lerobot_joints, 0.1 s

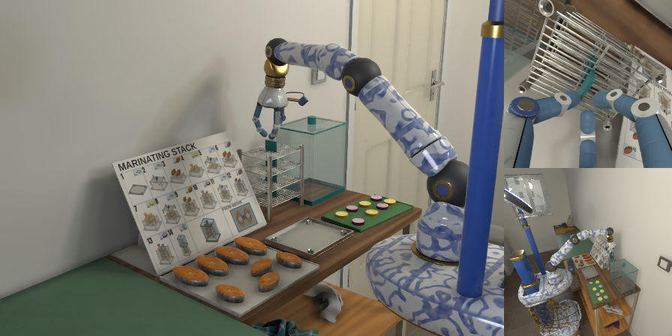R joints -1 43 -19 48 14 83 -103, 665 -69 251, 13 0 -99, 0 100 0, 16, tips 0 -19 145, 13 7 144, -13 7 144. Torso joints 502. Base. Camera -463 1278 704, 63 -71 -30, -75 -66 -1
{"j1.pos": -1.3, "j2.pos": 43.2, "j3.pos": -18.7, "j4.pos": 48.1, "j5.pos": 14.3, "j6.pos": 83.0, "j7.pos": -102.7, "grip.pos": 11, "thumb_x.pos": 0.0, "thumb_y.pos": -18.6, "thumb_z.pos": 145.4, "index_x.pos": 13.0, "index_y.pos": 7.2, "index_z.pos": 144.3, "middle_x.pos": -12.8, "middle_y.pos": 7.2, "middle_z.pos": 144.3, "t1.pos": 501.6, "forward.pos": 0.0, "left.pos": 0.0, "turn_left.pos": 0.0}

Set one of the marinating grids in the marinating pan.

{"j1.pos": -1.3, "j2.pos": 43.2, "j3.pos": -18.7, "j4.pos": 48.1, "j5.pos": 14.3, "j6.pos": 83.0, "j7.pos": -102.7, "grip.pos": 18, "thumb_x.pos": 0.0, "thumb_y.pos": -21.1, "thumb_z.pos": 146.7, "index_x.pos": 18.2, "index_y.pos": 10.1, "index_z.pos": 146.5, "middle_x.pos": -18.1, "middle_y.pos": 10.1, "middle_z.pos": 146.5, "t1.pos": 501.6, "forward.pos": 0.2, "left.pos": 0.2, "turn_left.pos": 0.0}
